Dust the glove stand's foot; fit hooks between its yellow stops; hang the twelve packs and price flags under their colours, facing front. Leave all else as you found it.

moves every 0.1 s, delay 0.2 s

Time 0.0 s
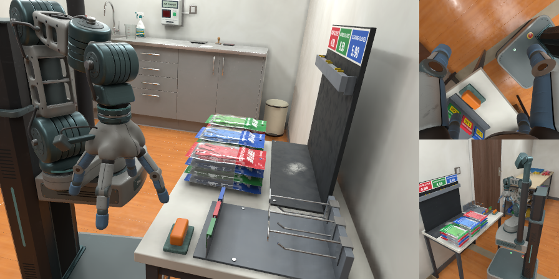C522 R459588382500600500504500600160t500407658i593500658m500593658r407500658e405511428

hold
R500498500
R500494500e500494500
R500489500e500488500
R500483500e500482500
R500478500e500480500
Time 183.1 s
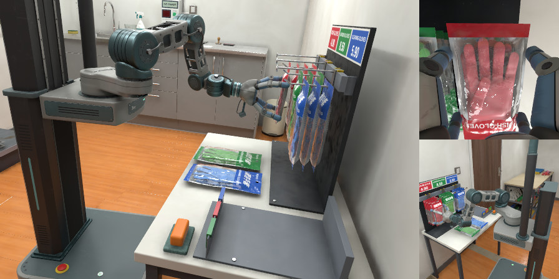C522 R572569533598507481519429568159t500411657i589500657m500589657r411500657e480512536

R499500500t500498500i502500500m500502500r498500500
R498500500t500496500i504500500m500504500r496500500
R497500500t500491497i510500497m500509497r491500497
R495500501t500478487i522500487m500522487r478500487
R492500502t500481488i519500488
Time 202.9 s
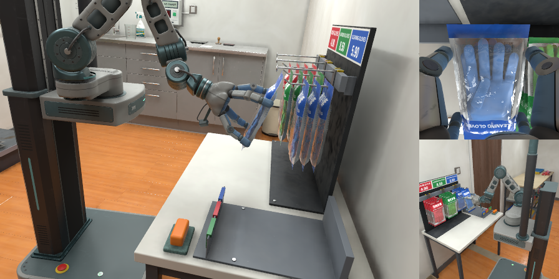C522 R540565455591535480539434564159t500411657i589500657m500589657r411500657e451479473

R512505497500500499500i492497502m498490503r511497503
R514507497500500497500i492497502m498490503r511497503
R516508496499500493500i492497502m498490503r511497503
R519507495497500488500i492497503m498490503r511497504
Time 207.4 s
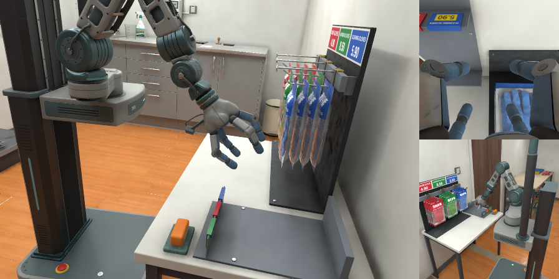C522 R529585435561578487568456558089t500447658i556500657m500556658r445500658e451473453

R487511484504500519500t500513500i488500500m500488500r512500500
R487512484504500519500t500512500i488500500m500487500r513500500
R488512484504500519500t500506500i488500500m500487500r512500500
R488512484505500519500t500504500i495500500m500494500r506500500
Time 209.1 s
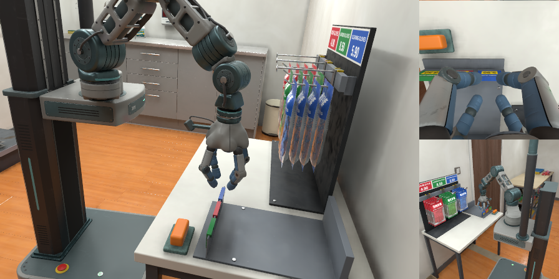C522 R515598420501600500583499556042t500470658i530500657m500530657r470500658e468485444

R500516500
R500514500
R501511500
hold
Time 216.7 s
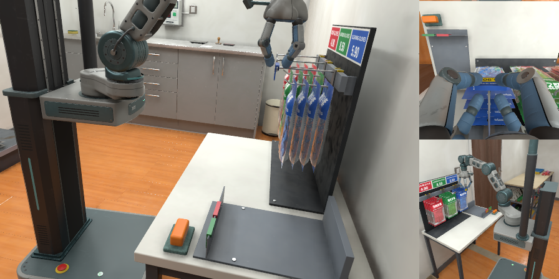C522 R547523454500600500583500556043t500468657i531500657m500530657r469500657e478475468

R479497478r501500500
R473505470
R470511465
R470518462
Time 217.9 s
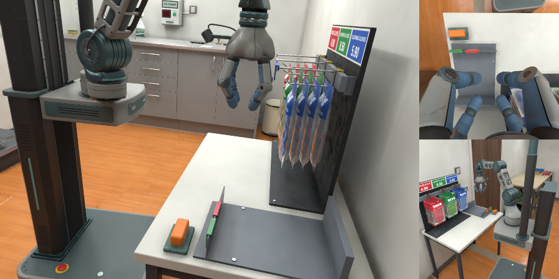C522 R522549417500600500583500556042t500469657i531500657m500531657r469500657e458473450

R490545474
R490545474
R488545472
R487544471
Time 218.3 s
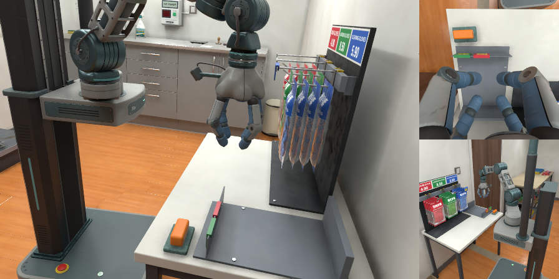C522 R517568405500600500583500556042t500469657i531500657m500531657r469500657e460479442

R487542471
R486539472
R487535474
R489530479
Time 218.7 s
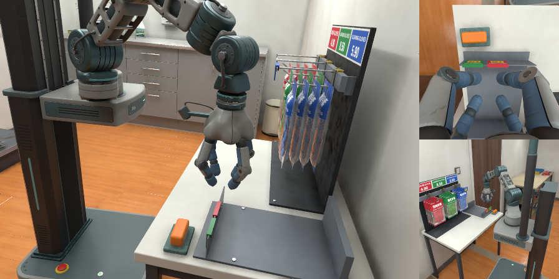C522 R512586393501600500583500556042t500469657i531500657m500531657r469500657e462487433

R492524483
R495516489
R497507495
hold
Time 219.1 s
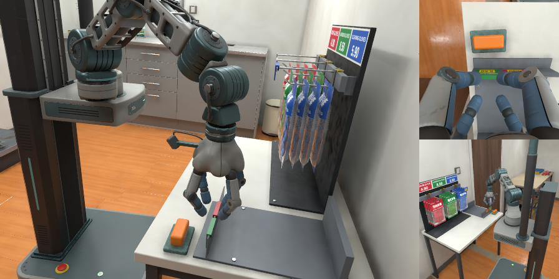C522 R509596386501600500583499556042t500469657i531500657m500531657r469500657e463494427

hold
hold
R501510500
R501520501
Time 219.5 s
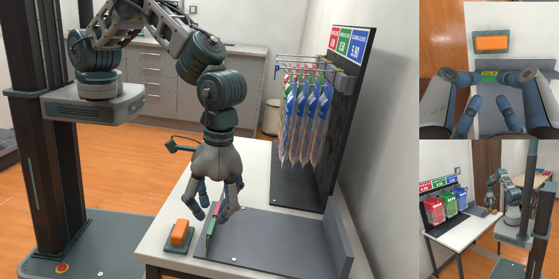C522 R509597385501600500583500556042t500469657i531500657m500531657r469500657e463494427

R501523501501500501500
R501518500
R500515500
R500513500
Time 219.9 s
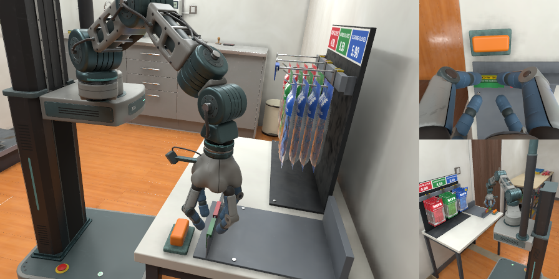C522 R509605386500600501583500556042t500469657i531500657m500531657r469500657e465499426

R500508500
hold
R500500500
hold
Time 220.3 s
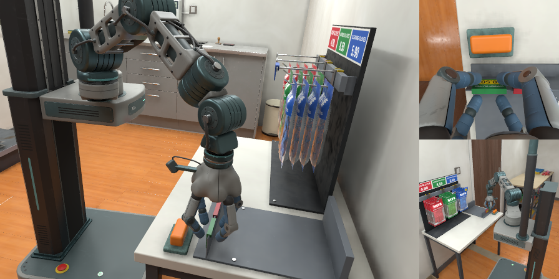C522 R509608385500600500583500556042t500469657i531500657m500531657r469500657e466501425

hold
Rt500504500i496500500m500496500r505500500
hold
Rt500504500i496500500m500496500
Rt500504500i496500500m500496500r505500500
Rt500504500i496500500m500496500r505500500
Rt500504500i496500500m500496500r505500500
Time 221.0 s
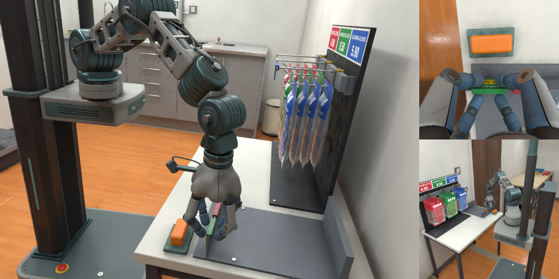C522 R509608385500600500583500556033t500474657i526500657m500526657r474500657e466501425

Rt500504500i496500500m500496500r505500500
Rt500504500i496500500m500496500r505500500
Rt500504500i496500500m500496500r505500500
Rt500499500i495500500m500496500r505500500
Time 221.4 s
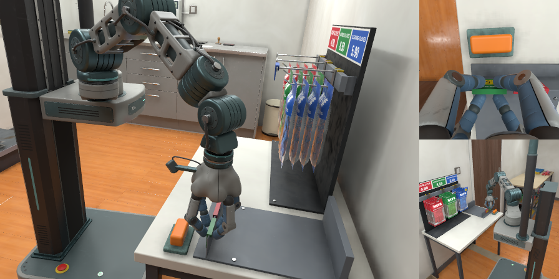C522 R509608385500600500583500556023t500479657i521500657m500522657r481500657e466501425

Ri500500501m500496500r501500500
Ri501500500m500496500
Rm500495500r499500499
Rt500503499i494500497m500497498r506500497
Rt500507497i487500495m500492495r512500495
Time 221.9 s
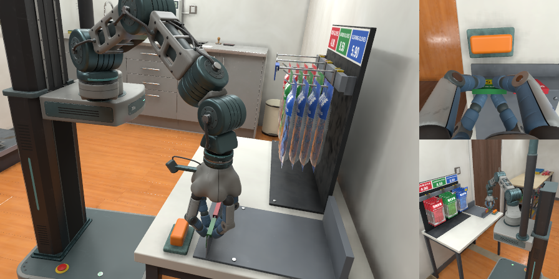C522 R509608385500600500583500556020t500478657i521500658m500517658r482500658e466501425

Rt500510496i482500492m500486492r516500493
R500499500t500509496
R500497500
R500494500
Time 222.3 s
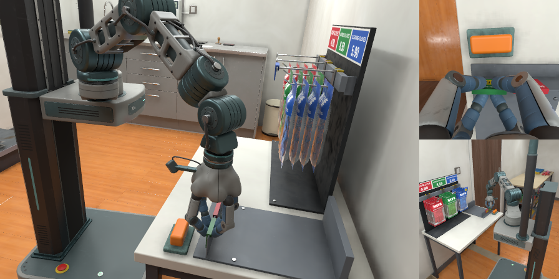C522 R509608386500600500583500556016t500481657i518500657m500515656r485500657e466501425

R500490500
R500487500e494493503
R500484500e493493503
R500478502
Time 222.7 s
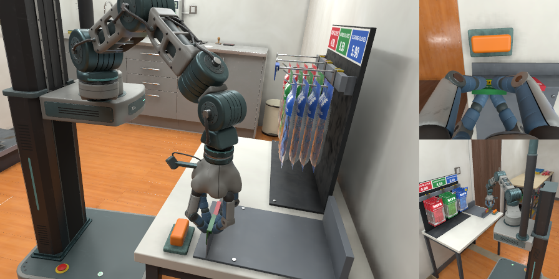C522 R509605386500600500583500556016t500481656i518500657m500515656r485500657e465499426

R502470505
R504465514500500500500
R507462526
R510462537
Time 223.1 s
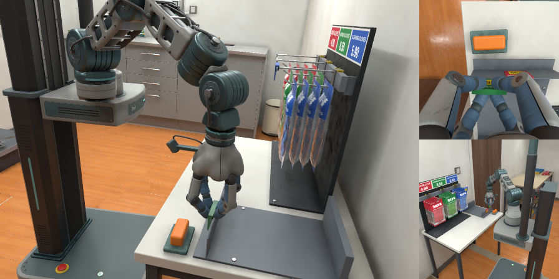C522 R510593388500600500583500556016t500481656i518500657m500515656r485500657e462492429

R512464543
R512467546
R513469547
R513469548i484501492m500488493r514501492
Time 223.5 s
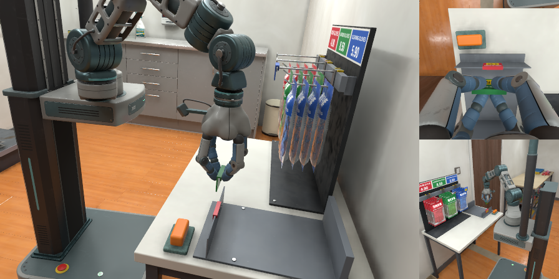C522 R513578405501600499583500556016t500481656i518500657m500515656r485500657e459480441

R513470549
R512471549
R512471549e493489522
R512471549
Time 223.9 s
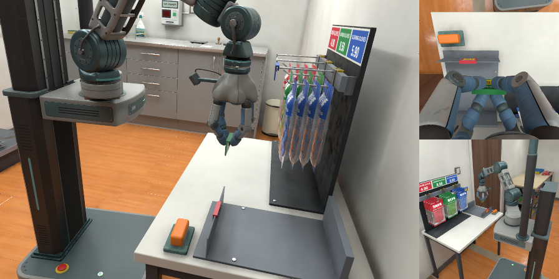C522 R518565425501600499583500556016t500481656i518500657m500515656r486500656e457472452

R512471548i484501492m500489494r514501493
R513471549
R514471549
R513471548
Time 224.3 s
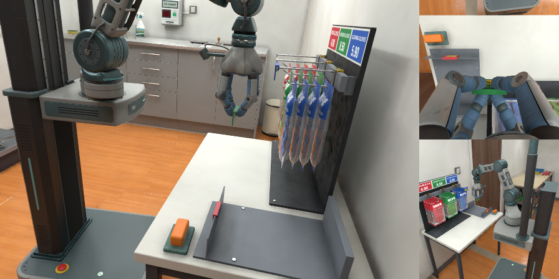C522 R523553446501600500583500556016t500481656i518500657m500515656r486500657e455468461

R514471548
R516471548i484501492r514501492
R518471547i484501492r514501492
R520472546i484501492m501489495r514501493
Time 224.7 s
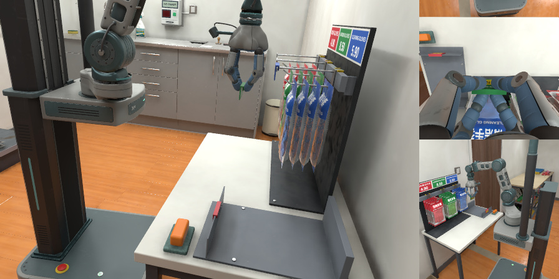C522 R528541466500600500583500556016t500481656i518500657m500515656r485500657e456466470

R522472545i484501492m501489495r514501493
R523473542i484502492m501489495r514502493
R523476538i484502492m501489494r514502492
R521480532i484502492m501489494r514502492e525509514
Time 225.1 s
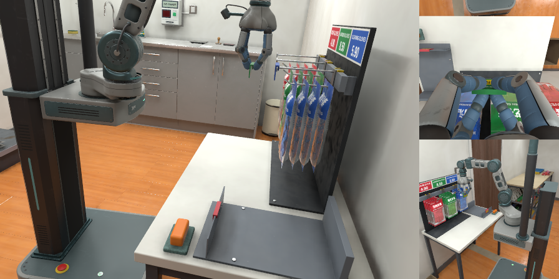C522 R536529485500600500583500556016t500481656i518500657m500515657r485500657e464467478

R518485525i484502492m501489494r514502492e522511510
R511490515i484502492m501489495r514502493
R505496507i484502492m501489495r514502493
Ri484502492m501489495r514502493
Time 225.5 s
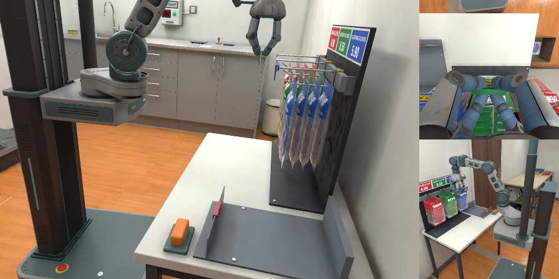C522 R543522496500600500583500556016t500481656i518500657m500515656r486500656e473470484

Ri484502491m501489494r514502492
Ri484502492m501489494r514502492
R502500500i484502492m501489494r514502492
R511500497i484502492m501489494r514502492
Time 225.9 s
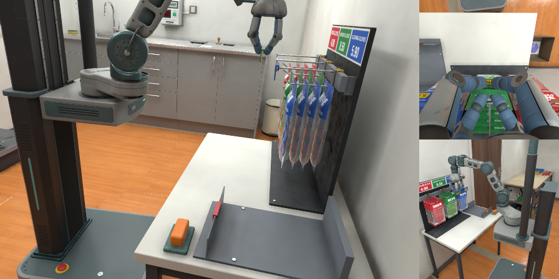C522 R543522497500600500583500556016t500481656i518500657m500515657r486500656e473470484

R521501495i484502492m501489495r514502493
R525502495i484502492m501489495r514502493
R521502496i484502491m501489494r514502492
R515502496i484502492m501489494r515502492
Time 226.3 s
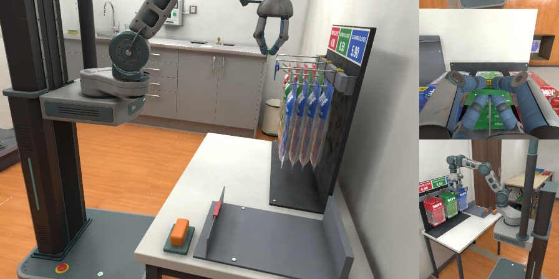C522 R550522496500600500583500556016t500481656i518500657m500515657r485500657e481474486

R509503497i484502492m501489494r515502492
R505505499i484502491m501489494r514502492
R502506500i484502491m501489494r514502492
R500507500i484502491m501489494r514502492
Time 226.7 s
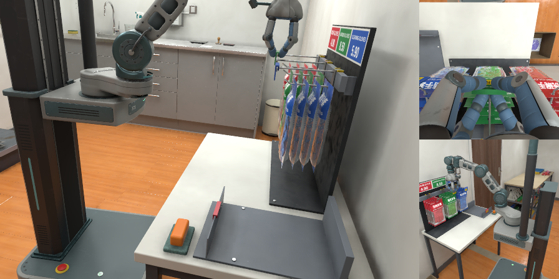C522 R555524495500600500583500556016t500481656i518500657m500515656r485500656e485476487

R500507500i484502492m501489495r514502492
R500506500i484502492m501489495r514502492
R500505500i484503492m501489495r514503492
Ri484503492m501489495r514503493
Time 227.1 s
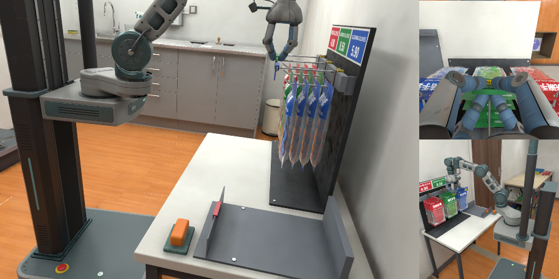C522 R555526495500600500583500556016t500481656i518500657m500515657r486500656e485476486

Ri484503491m501489494r514503492
Ri484503491m501489494r514503492
Ri484503492m501489494r514503492
Ri484503492m501489494r514503492
Rt500504498i492501496m501495497r507501496
R500499500t500499500i500500499m500500501r500500501
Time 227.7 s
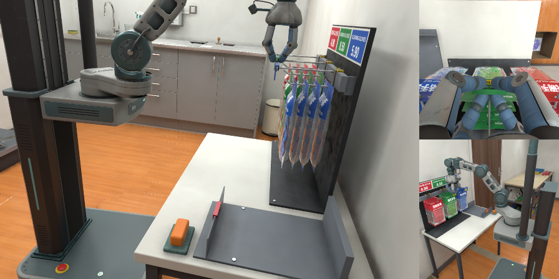C522 R555527495500600500583500556016t500481656i518500657m500515656r485500656e484476486

R500498500t500498500i502500500m500502500r498500500
R500497500t500496500i504500500m500504500r496500500
R500494500t500489500i510500500m500513500r486500500
R500488500t500488501i512500500m500515500r484500500
R497485497t500494500i508500500m500510500r489500500
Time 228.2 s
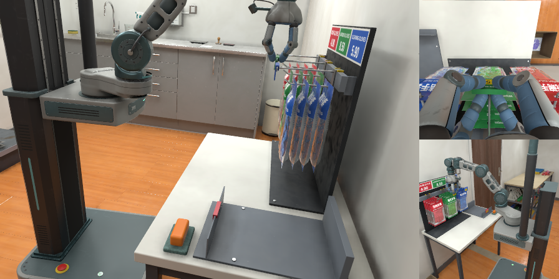C522 R555526495500600500583500556023t500477657i522500657m500519657r482500657e485476487

R492486494i503500500m500504500r496500500
R484492485t500502500
R476498477
R470505468
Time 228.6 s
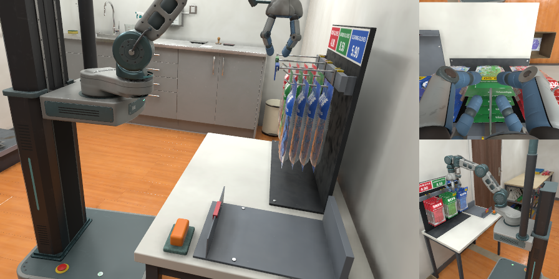C522 R553521493500600500583500556043t500469657i531500657m500531657r469500657e482474485

R467510462
R466516460
R468520459500500500500
R471524459
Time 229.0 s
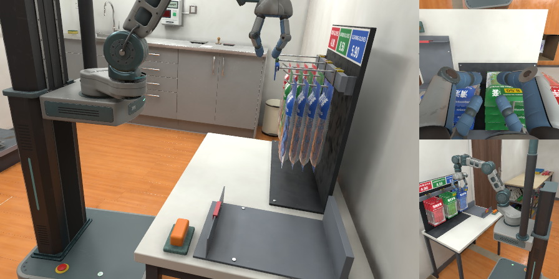C522 R541524479501600500583500556042t500470657i531500657m500531657r469500657e467469475

R473527459
R477531460
R480534462
R483537462
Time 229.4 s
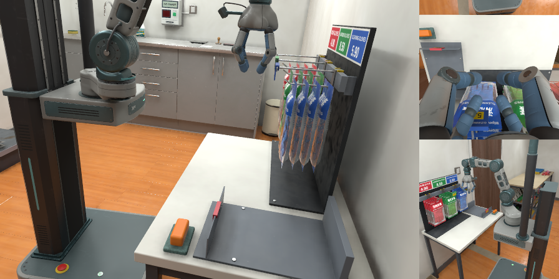C522 R529534461501600500583499556042t500470657i531500657m500531657r469500657e456467467

R485539463
R487541463500500499500
R489542464
R490542465
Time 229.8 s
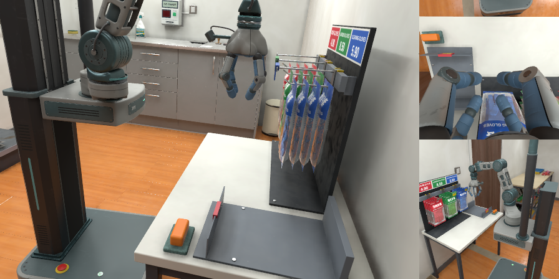C522 R523550445500600500583499556042t500470657i531500657m500531657r469500657e454468460

R491542465
R492541464
R491541463
R490540463e506520476
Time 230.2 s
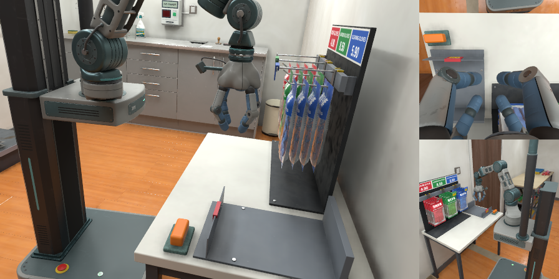C522 R519568430501600501583499556042t500470657i531500657m500531657r469500657e458473452

R489539462
R489537464499500499500
R490534467
R491528472
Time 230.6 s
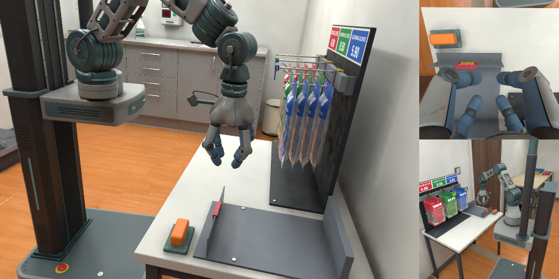C522 R515585414501600501583499556042t500470657i531500657m500531657r469500657e462482442

R493522478
R496515486
R498507494
hold
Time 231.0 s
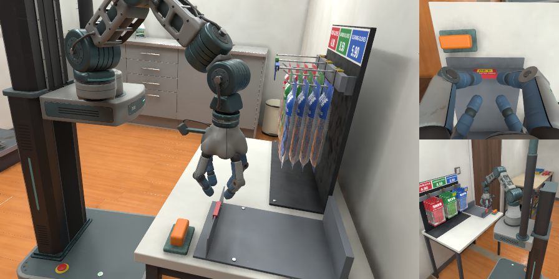C522 R512596404501600501583499556042t500470657i531500657m500531657r469500657e463488435

hold
hold
hold
hold
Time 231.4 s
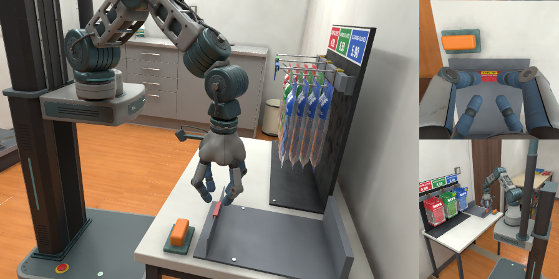C522 R512597403502600500583499556042t500470657i531500657m500531657r469500657e463488435

hold
hold
R501510500500501501500
R501519500500501502500
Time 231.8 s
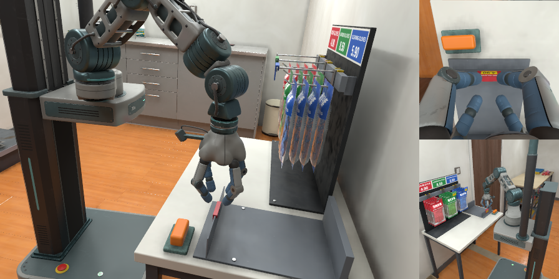C522 R512597403502600500583499556042t500470657i531500657m500531657r469500657e463488435

R501522500
R500518499
R499515499
R500513500
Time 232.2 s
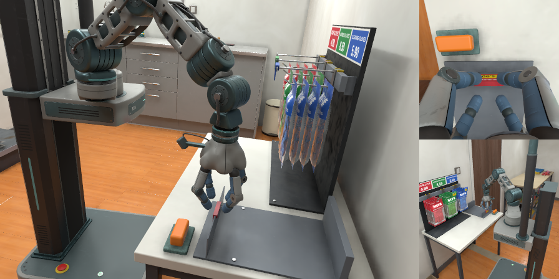C522 R512604403500600500583500555042t500470657i531500657m500531657r469500657e467493434

R500508501
hold
hold
hold
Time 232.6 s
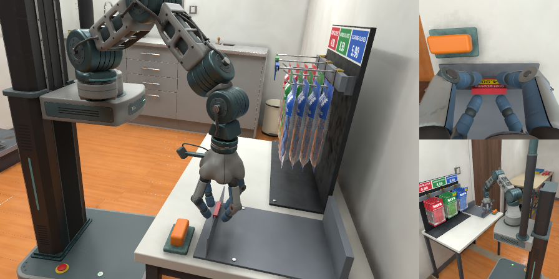C522 R512609403500600500583500555042t500470657i531500657m500531657r469500657e468495433

hold
Rt500504500i496500500m500496500r504500500
hold
Rt500504500i496500500m500496500r504500500
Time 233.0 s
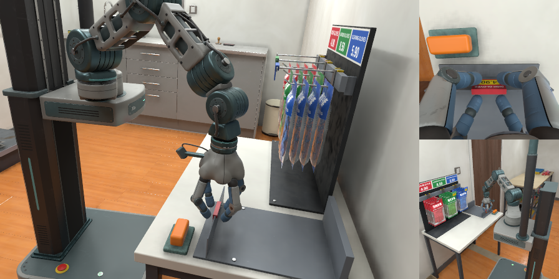C522 R512608403500600500583500555042t500470657i531500657m500531657r469500657e468495433

Rt500504500i496500500m500496500r504500500
Rt500504500i496500500m500496500r504500500
Rt500504500i496500500m500496500r504500500
Rt500504500i496500500m500496500r504500500
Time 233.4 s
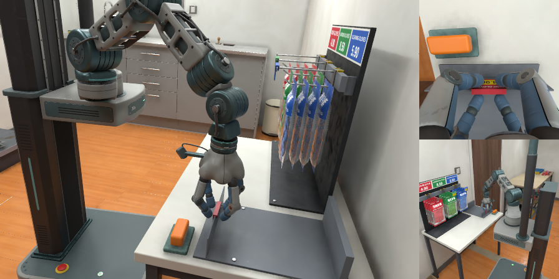C522 R512608403500600500583500555031t500476657i526500657m500525657r474500657e468495433

Rt500504500i496500500m500496500r504500500
Rt500504500i496500500m500496500r504500500
Rt500500501i496500500m500496500r504500500
Rt500499500i495500500m500496500r504500500
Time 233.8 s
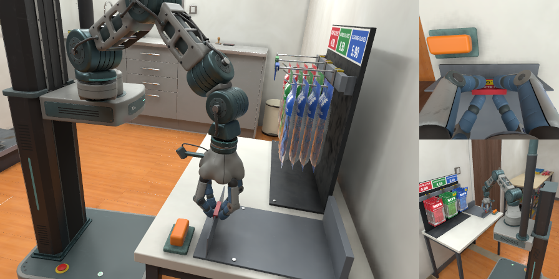C522 R512608403500600500583500555022t500480657i521500657m500521657r479500657e468495433

Ri500500501m500496500r502500500
Rt500504498i497500498m500497498r503500498
Rt500508497i491500495m500492496r508500496
Rt500511495i485500492m500487492r514500493
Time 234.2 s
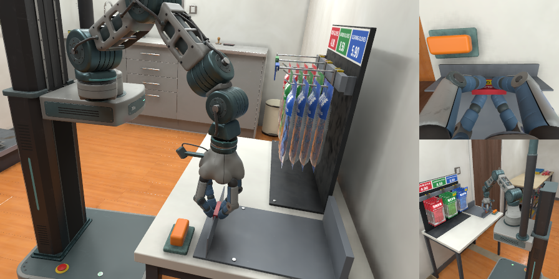C522 R512608403500600500583500555019t500480658i520500658m500518658r482500658e468495433

Ri485500493m500486493r514500493
R501499500t500509496i486500493
R501497500
R501493499
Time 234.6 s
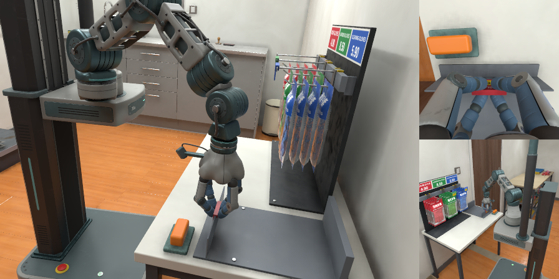C522 R512608403500600500583500555015t500483657i517500657m500516656r483500656e468495433

R500490500
R501487500
R501484500
R501478501
